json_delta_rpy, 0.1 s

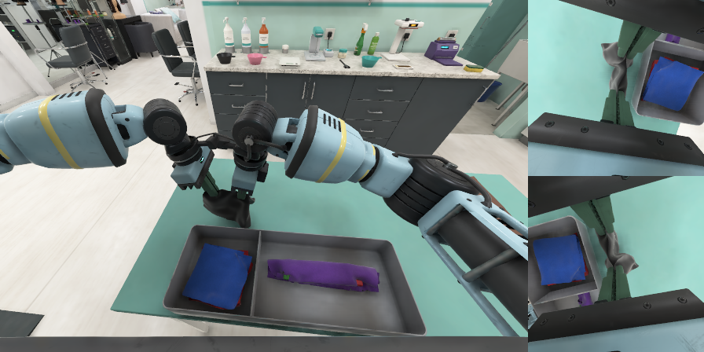R 489 57 964, 7 20 -98, 99 -11 5, 3. L 498 134 964, 0 -25 -97, -99 11 -3, 2. Base. Head 0 46. Camera 179 0 1347, 70 0 -72, 0 -100 0

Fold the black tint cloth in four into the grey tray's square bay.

{"right": {"position": {"x": -3.9, "y": -2.0, "z": -2.0}, "rotation": {"roll": 0.0, "pitch": 0.5, "yaw": 0.4}}, "left": {"position": {"x": -4.0, "y": -1.1, "z": -2.0}, "rotation": {"roll": 0.5, "pitch": 0.0, "yaw": 0.0}, "grip": 0.03}}
